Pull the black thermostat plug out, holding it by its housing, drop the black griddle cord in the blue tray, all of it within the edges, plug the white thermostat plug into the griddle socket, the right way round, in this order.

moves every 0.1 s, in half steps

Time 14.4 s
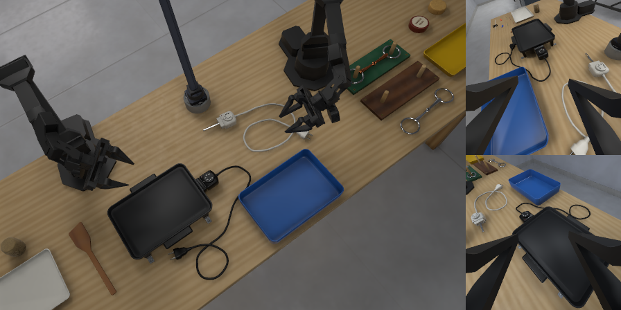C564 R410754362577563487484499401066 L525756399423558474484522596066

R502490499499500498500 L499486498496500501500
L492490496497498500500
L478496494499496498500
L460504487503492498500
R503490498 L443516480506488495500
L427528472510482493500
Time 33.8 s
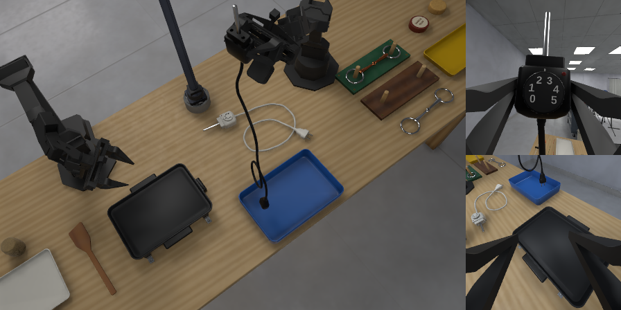C564 R410754362577563487484499401066 L495637370439453435428498569054

hold
hold
hold
hold
hold
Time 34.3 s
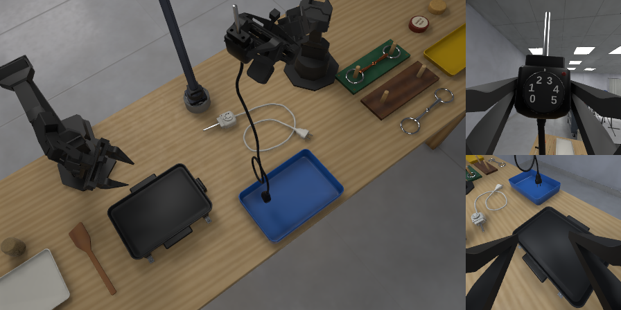C564 R410754362577563487484499401066 L495637370439453435428498569054

hold
hold
hold
L519466536493500500500
L518476534494500499500
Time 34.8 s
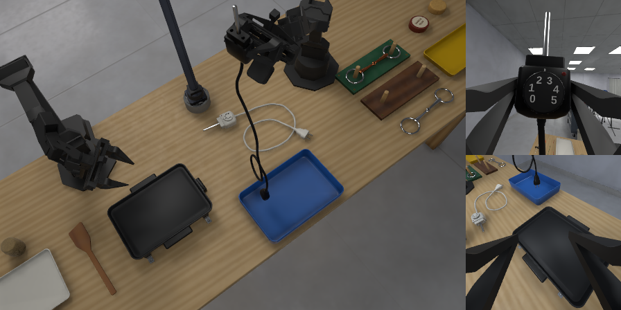C564 R410754362577563487484499401066 L495638370439454435428499569054

L517492530499502496500
L515504526504502492500
L512518523509504488500
L510532520512504486500
L512546519514504485500
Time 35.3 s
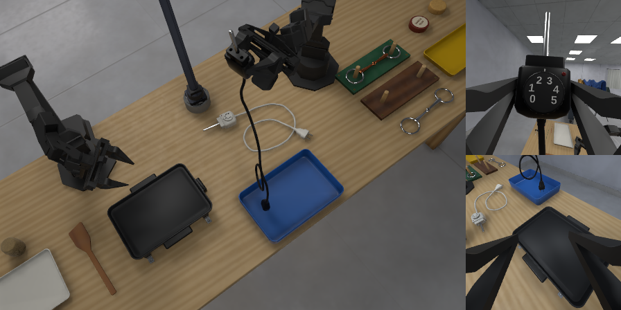C564 R410754362577563487484499401066 L494649368434466433429498571054

L513556520514502482500
L517564522513502480500
L518566524514502482500
L515572524516500481500
L514576522516500481500
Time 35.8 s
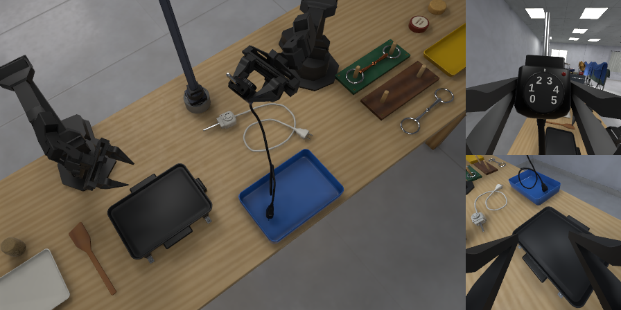C564 R410754362577563487484499401066 L494670366430488430430497571054

L511578522514500479500
L513580520514498479500
L513582518514498479500
L512584516514498479500
L511584514513498480500
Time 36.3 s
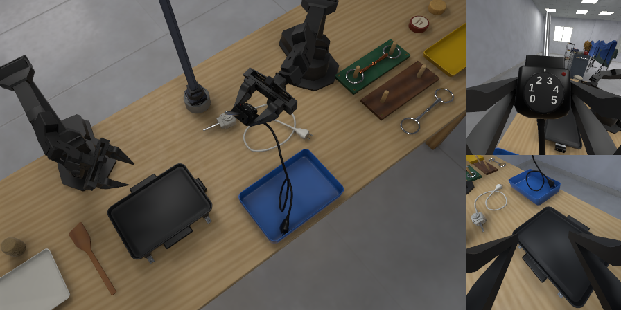C564 R410754362577563487484499401066 L495695366430511430429497570054

L512584513513498480500
L514586515514498482500
L515588514512498483500
L513592510512500483500
L512592506511498482500
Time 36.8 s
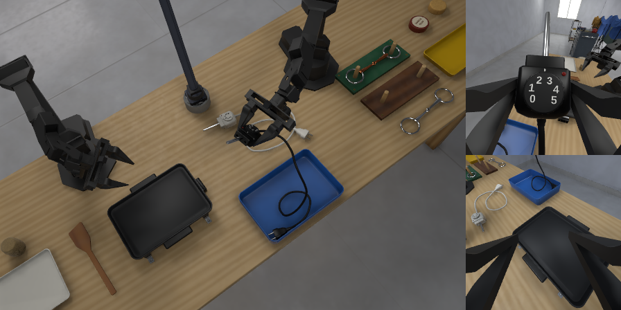C564 R410754362577563487484499401066 L496718366432529432428497570054

L511598502512498483500
L510610500514496482500
L510620497517498482500
L513618498517498482500
L515616496515498484500
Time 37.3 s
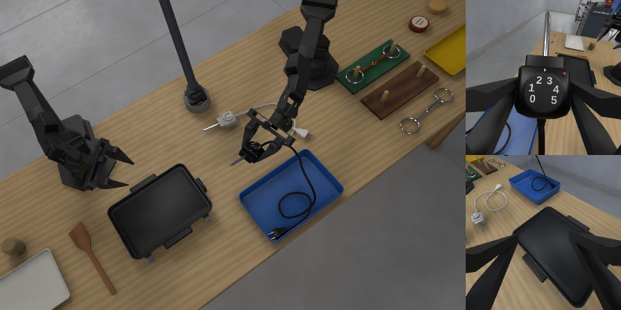C564 R410754362577563487484499401066 L498744366438547436427497569054

L519614496515496484500
L524610495515494484500
L528606494515492484500
L534600489515492484500
L539596486515492484500
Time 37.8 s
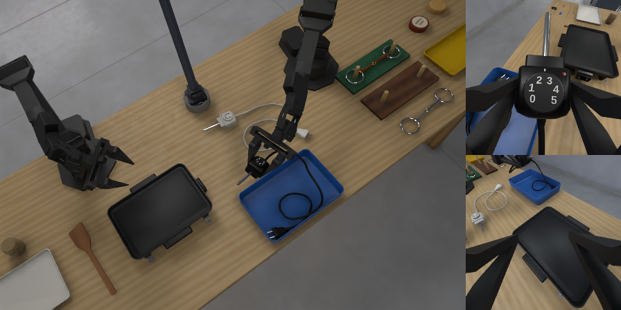C564 R410754362577563487484499401066 L502768365447561442425497566054

L542590483516492485500
L544588482516490485500
L543582481516490485500
L540576477517492482500
L538564471515492484500
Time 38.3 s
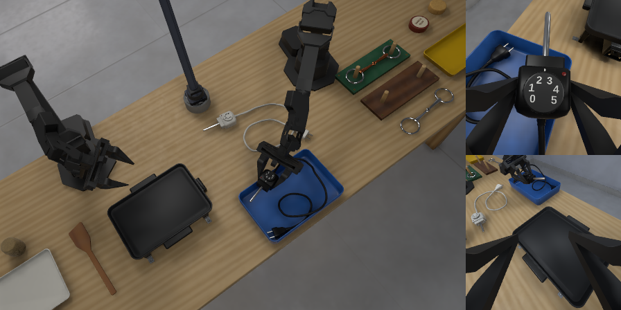C564 R410754362577563487484499401066 L511788363458575449420496560054

L538552467514494485500
L535544467514494485500
L532538466514494485500
L526530468512496489500
L521522472509498488500
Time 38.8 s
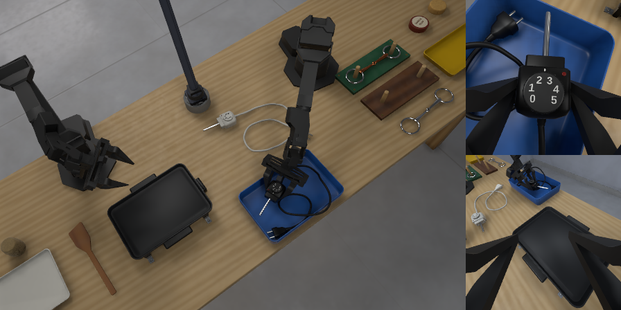C564 R410754362577563487484499401066 L517800359467584457417497556054

L516514475505498494500
L510506480504498495500
L504496482
hold
hold
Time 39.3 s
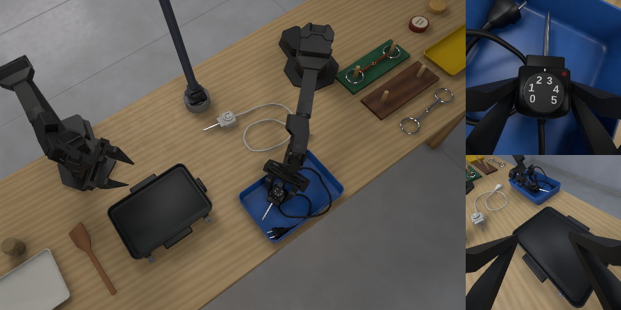C564 R410754362577563487484499401066 L519805357471588462417497556054

hold
L498470491
L495460494496498501500
L492440499
L485418504493498500500
L477390510
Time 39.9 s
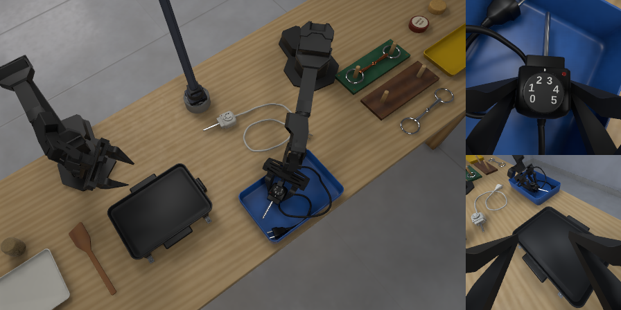C564 R410754362577563487484499401066 L519804359473589464416496554054

L471372514490498503500
L471366524488498504500
L473366530489496506500
L477370540490494510500
L479378546492492513500
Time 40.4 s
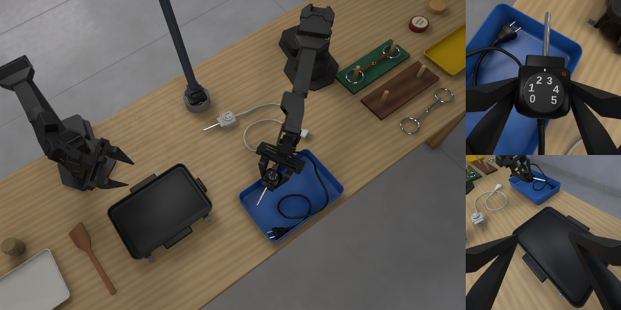C564 R410754362577563487484499401066 L514785365472588461414495551054

L480388550492490516500
L479400553492488519500
L482418546492490519500
L485434534490492517500
L494458515491496512500
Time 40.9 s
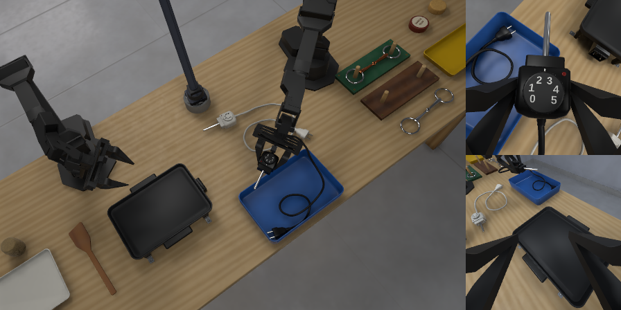C564 R410754362577563487484499401066 L511774374467585459411487545054

L500476500490500507500
L505494486492504503500
L511508474493506500500
L514528465495506496500
L513540460495506496500
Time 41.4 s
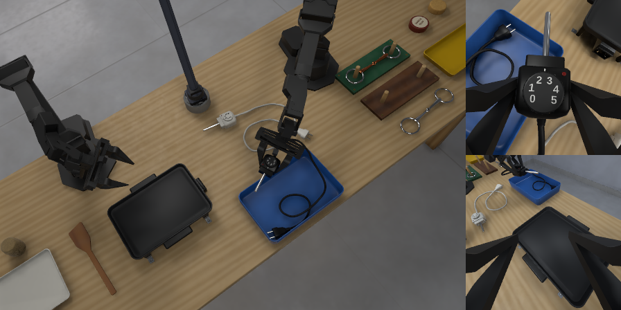C564 R410754362577563487484499401066 L513779372466585459413488548054

L511538457495508496500
L509536456493508498500
L509534456494508495500
L509530456494506495500
L509528456494506495500
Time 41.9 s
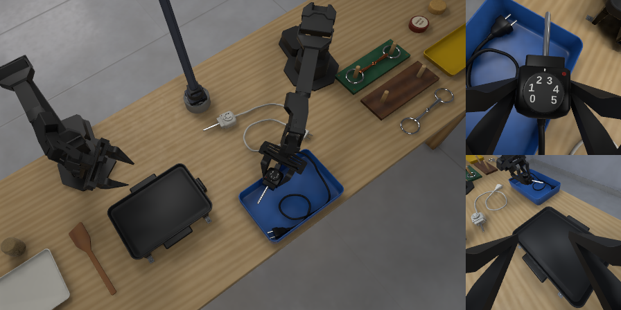C564 R410754362577563487484499401066 L515791366467586462416492553054

L509530456494508495500
L511534454492508496500
L514536455492508496500
L512530459493506498500
L509524461493506498500
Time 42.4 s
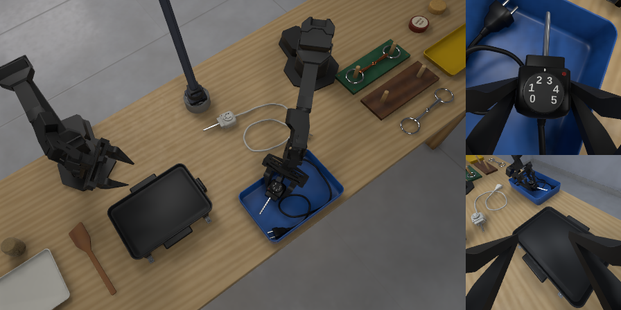C564 R410754362577563487484499401066 L517801361469588463419495558054

L507512465493504498500
L506504471493504498500
L505494476
L504486479
hold
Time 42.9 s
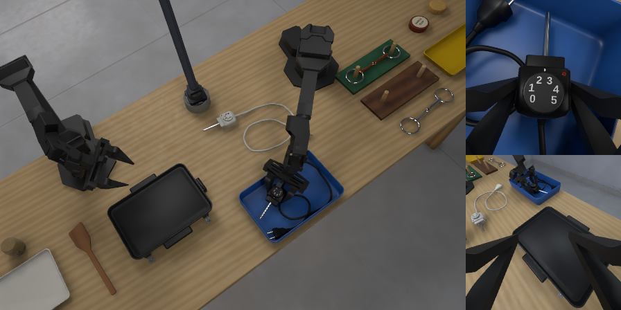C564 R410754362577563487484499401066 L518806358469588464420496560054

hold
hold
hold
L498476491494500502500
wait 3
L498476491496500501512
hold
hold
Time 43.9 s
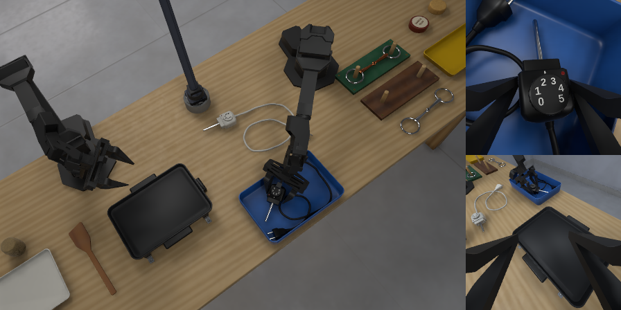C564 R410754362577563487484499401066 L518806358469588464420496560066

hold
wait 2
L504460489493500500500
L510442487
L514418492
L516388495490500503500
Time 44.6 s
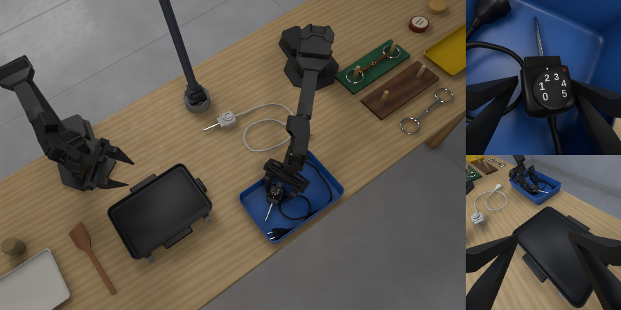C564 R410754362577563487484499401066 L519805359470589466420496560066

L517360502
L515350516486502505500
L505364541486504505500
L492386566489508506500
L475416591488514507500
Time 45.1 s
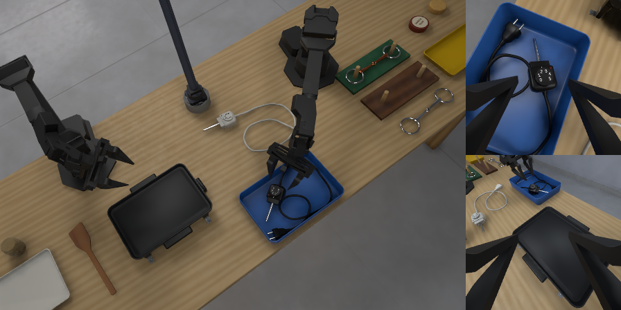C564 R410754362577563487484499401066 L521786365468587463421497562066

L460440607487518510500
L451460619486520511500
L448472624486520511500
L449476625486520511500
L447478627484520512500
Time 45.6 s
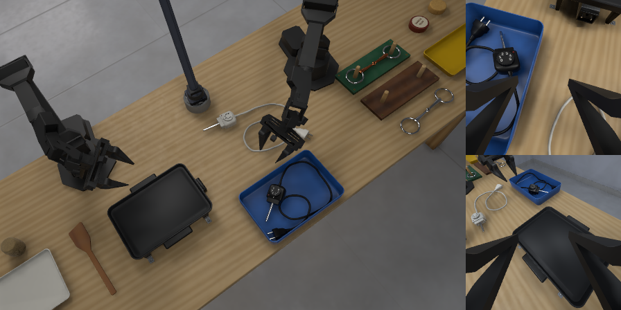C564 R410754362577563487484499401066 L514782386460584464430497571066

L447480627485518514500
L450482627485518514500
L452486626487518512500
L453488625487520512500
L452490626487520512500
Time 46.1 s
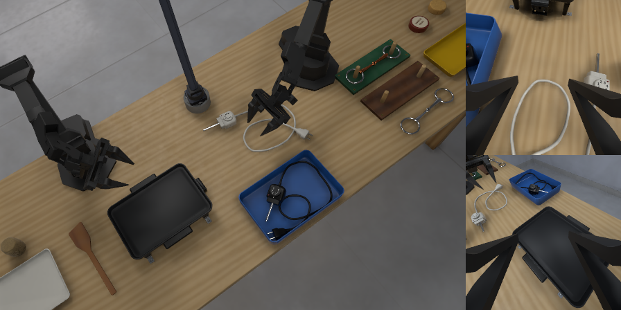C564 R410754362577563487484499401066 L503782414448578465442498582066

L450492627488520511500
L450498617488518511500
L452506603490516510500
L458518581490512510500
L460526560492510509500
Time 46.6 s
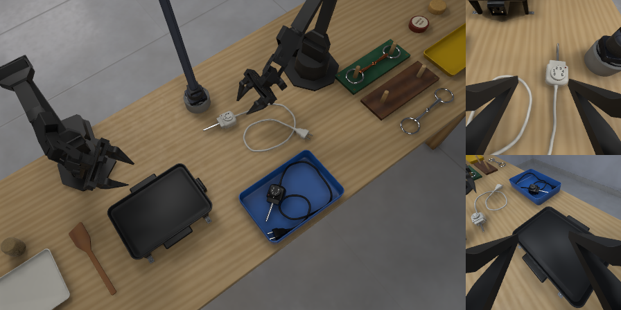C564 R410754362577563487484499401066 L494784436440573468453500588066

L467534532
L472544513
L481544502502496503500
L488536497
L492522496
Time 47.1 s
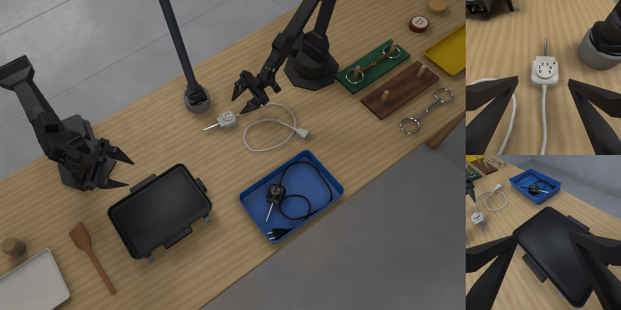C564 R410754362577563487484499401066 L487793442436570469460504591066

hold
hold
hold
L492504499
L485510496
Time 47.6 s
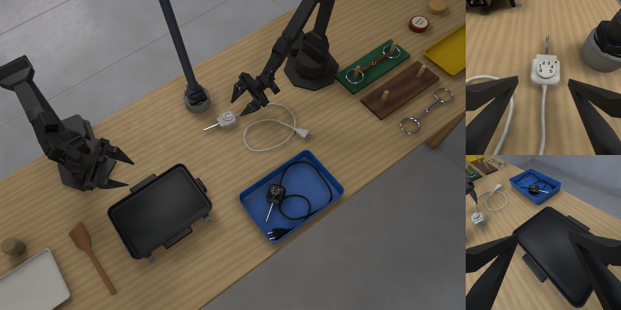C564 R410754362577563487484499401066 L487794441436570469457501590066

L473516490501502502500
L461518481
L452520479
L448522481502500506500
L448524481
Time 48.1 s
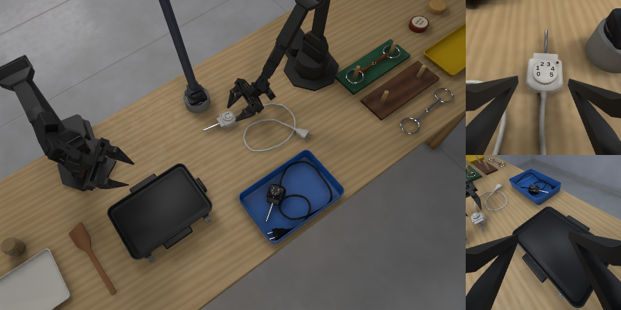C564 R410754362577563487484499401066 L482801439437572470459502591066

L450524480
L457518482
L465512486
hold
hold
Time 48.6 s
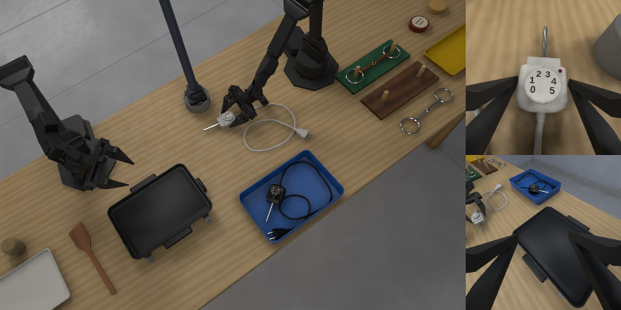C564 R410754362577563487484499401066 L476806437437572471458500591066

L485490494
L486488495498500504460
L486488495498502504460
L486488495498502504460
L488488494498502504460
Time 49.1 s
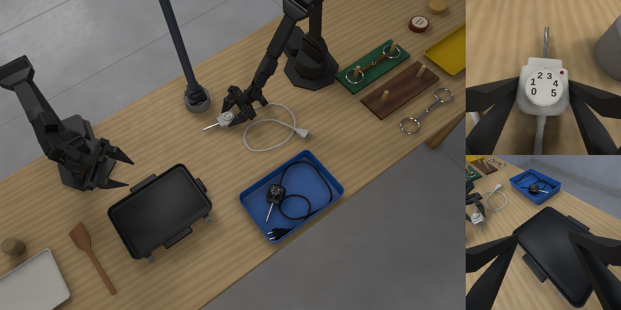C564 R410754362577563487484499401066 L476806437436571471458499591055

L488488494498500504490
L488488494498500504490
L488488494498500504490
hold
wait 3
L491476494
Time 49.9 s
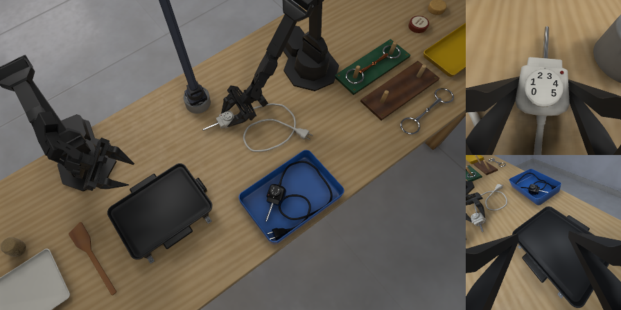C564 R410754362577563487484499401066 L475806437436571471458499591054

L491464494
L495446486
L497430470494500505500
L501426444491498504500
L506434421490496503500
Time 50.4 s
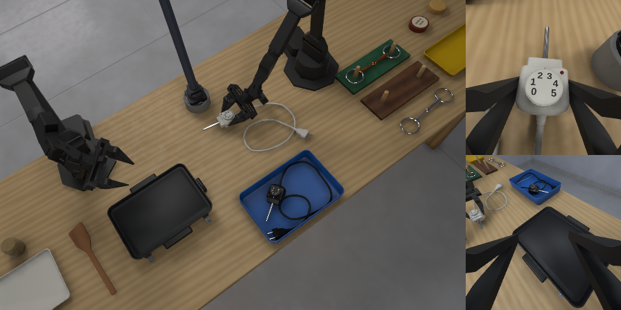C564 R410754362577563487484499401066 L476801434437573472455496589054

L509452398490494500500
L513466383490494500500
L517480372493494500500
L519490368494492499500
L522492369497490500500
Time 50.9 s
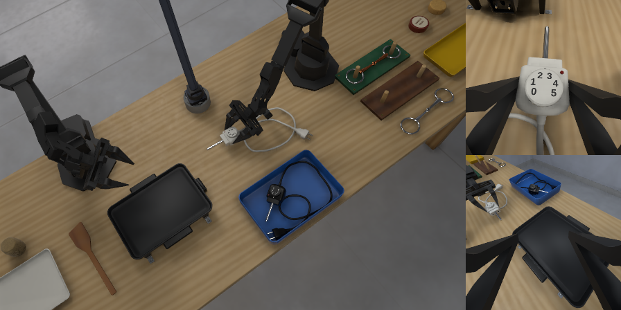C564 R410754362577563487484499401066 L481798411440573466448498586054

L520496373497490500500
L513500380497492500500
L505502389497494500500
L489500408496496501500
L476498428496498501500
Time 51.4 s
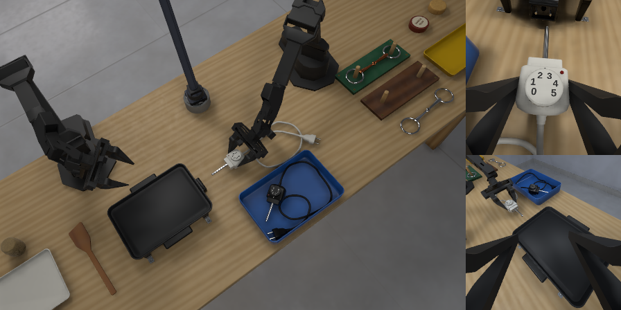C564 R410754362577563487484499401066 L483802391443574463443497582054

L465494446
L463488460
L466484471
L472480479
L480480483
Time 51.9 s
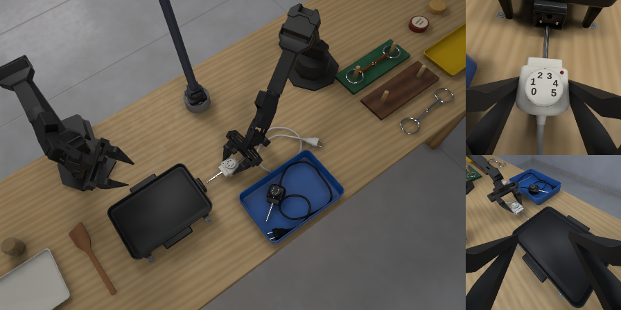C564 R410754362577563487484499401066 L478803385444574463443497582054

hold
hold
hold
L486478491
L482476489
L478474487492502503500
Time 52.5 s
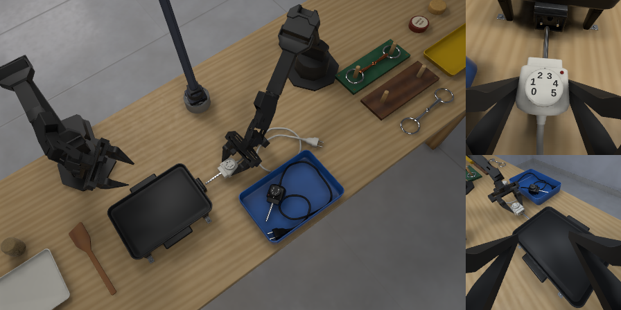C564 R410754362577563487484499401066 L478803385444574463443497582054

L474472485
L475472484
L478474484492500503500
L482476486
hold
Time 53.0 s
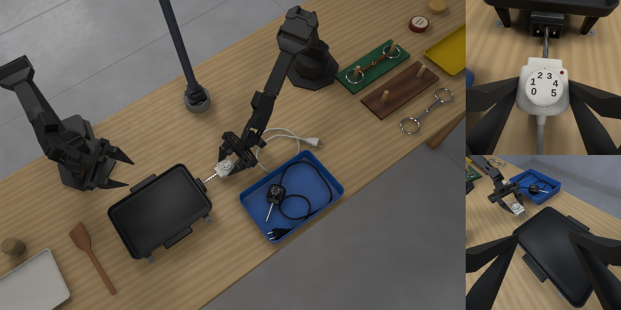C564 R410754362577563487484499401066 L475802384444574463443498582054

hold
hold
L490480487
L486482485492502503500
L485482484
L481480482
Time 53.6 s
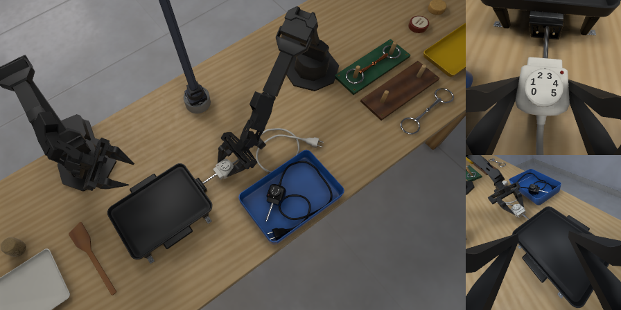C564 R410754362577563487484499401066 L474802383444574463444499583054

L480478483
L477478482
L478478484
L476478485
L479478488
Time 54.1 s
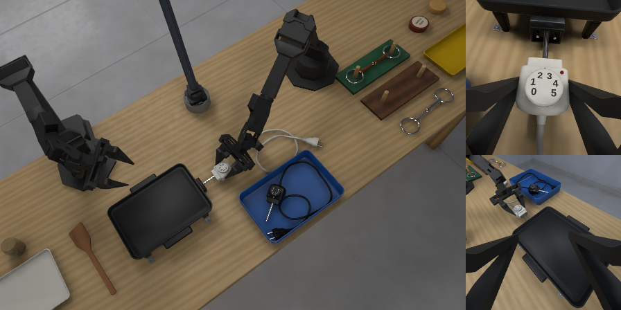C564 R410754362577563487484499401066 L472802382444573462443499582054

hold
hold
hold
L482476493495502504500
L475474494496504505500
L465470493495504506500
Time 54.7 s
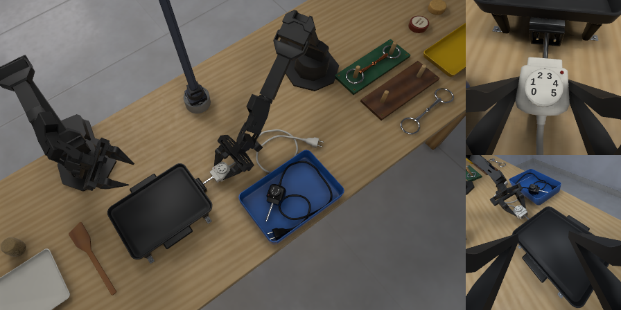C564 R410754362577563487484499401066 L471802381443573462443499582054

L456466495493506508500
L447460499
L440458503492508509500
L435458503
L428456501
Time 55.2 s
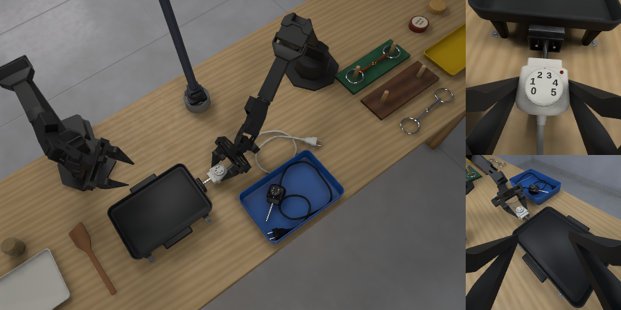C564 R410754362577563487484499401066 L469802380443572462443498582054

L423454500
L419454498
L420452500
L424450502
hold
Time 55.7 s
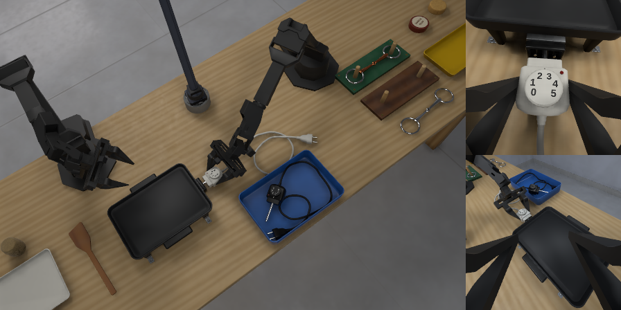C564 R410754362577563487484499401066 L464802376443573462444498583054

hold
hold
hold
L437450512
L434450512
L430450510
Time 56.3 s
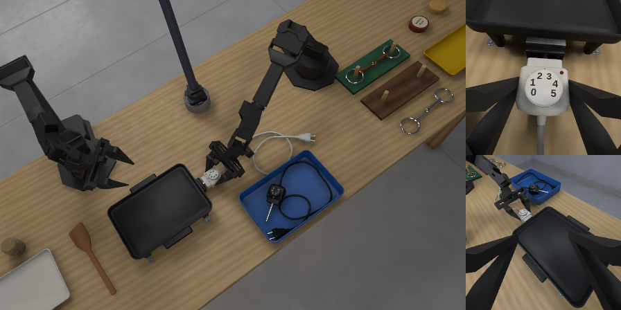C564 R410754362577563487484499401066 L463802376443573462444498583054

L426448508490508510500
L422448506
L422448506
L422448509
L426448511
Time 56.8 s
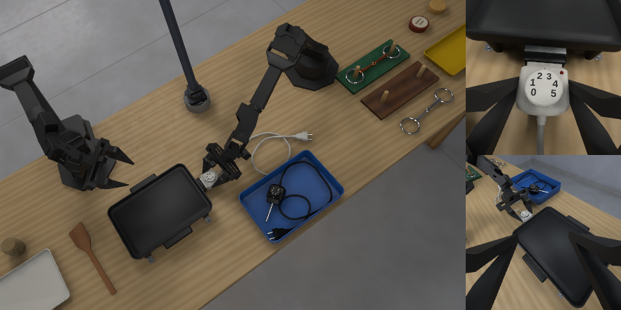C564 R410754362577563487484499401066 L461803374443573462444498583054

L430448513
L436450515
L448454511490504507500
L464460505
L479464498492500506500
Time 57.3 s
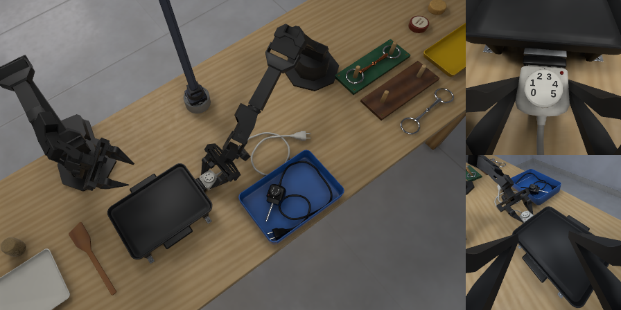C564 R410754362577563487484499401066 L460803373443573463444499583054

L491466492494500505500
L499460488494498505500
L501454484492498506500
L502456486
L500458487494498505500
L497464490
L495470494495498504500
L494472495
hold
hold
L495472494495500504500
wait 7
L495472494495500504512
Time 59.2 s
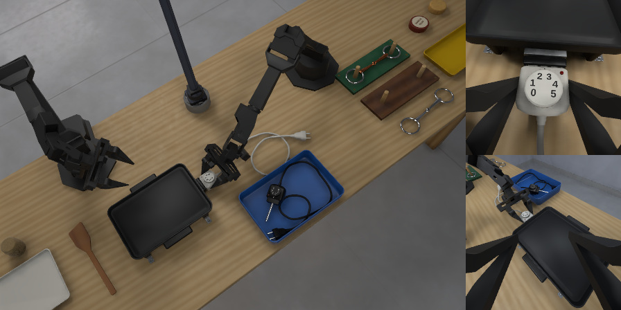C564 R410754362577563487484499401066 L460803373444573462444499583054

hold
hold
hold
L495470494
L499464496
L503454500495498504500
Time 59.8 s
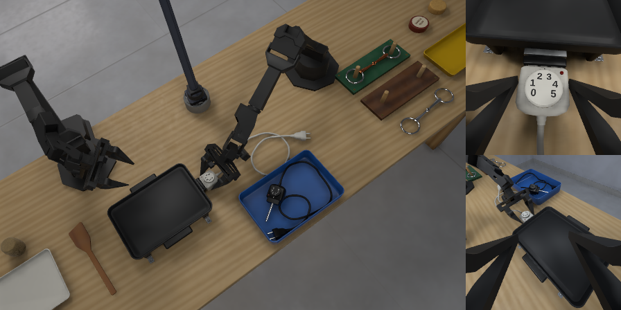C564 R410754362577563487484499401066 L460803373444573462444499583066

L512438506
L518416511
L525392514
L532380516
L537372520
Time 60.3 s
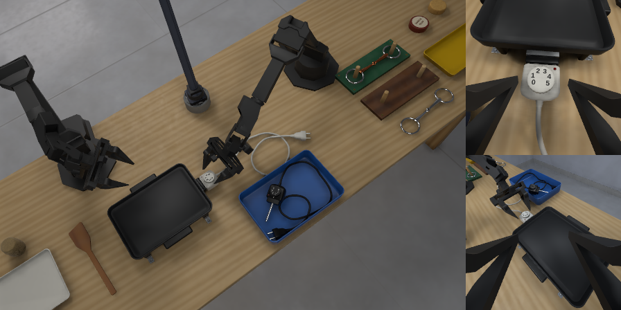C564 R410754362577563487484499401066 L464795377444574463443499582066

L541370525
L542370526494500505500
L541378525
L536392518
L530412513
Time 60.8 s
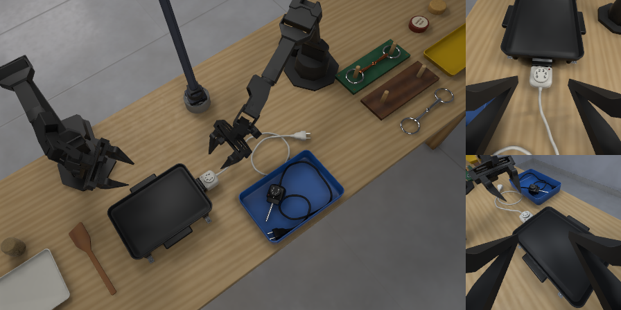C564 R410754362577563487484499401066 L471777382444573462444499583066

L519434508
L511450504
hold
hold
hold
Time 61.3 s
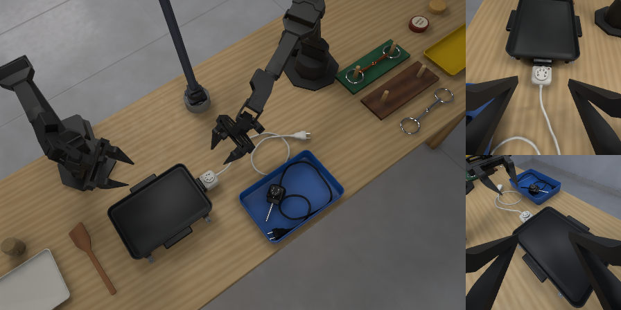C564 R410754362577563487484499401066 L473774383444574462444499583066

hold
hold
hold
hold
hold
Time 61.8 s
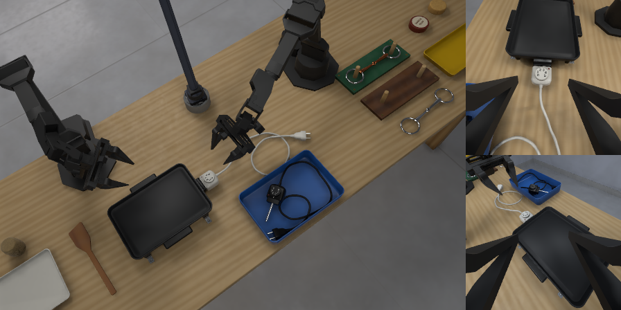C564 R410754362577563487484499401066 L473774383444574462444499583066

done
